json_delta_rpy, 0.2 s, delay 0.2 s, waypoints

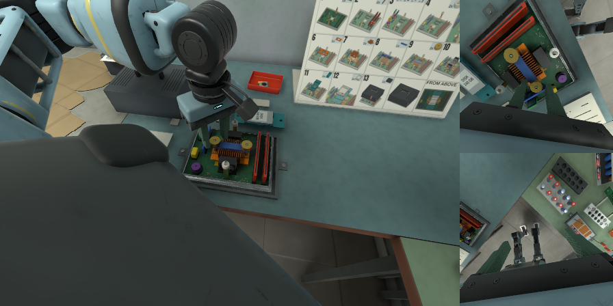R 387 -192 316, 0 0 -100, 0 -100 0, 110. L 379 266 74, 0 0 -100, -97 25 0, 35. Base. Head 43 54. Camera 197 50 400, 43 40 -81, 69 -73 0

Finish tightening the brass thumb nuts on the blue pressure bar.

{"right": {"position": {"x": 1.1, "y": -0.1, "z": 0.0}}, "left": {"position": {"x": -1.4, "y": 1.5, "z": -8.0}, "rotation": {"roll": 0.1, "pitch": 0.1, "yaw": -0.1}}, "base": {"forward": -0.2, "left": 0.0, "turn_left": 0.0}}
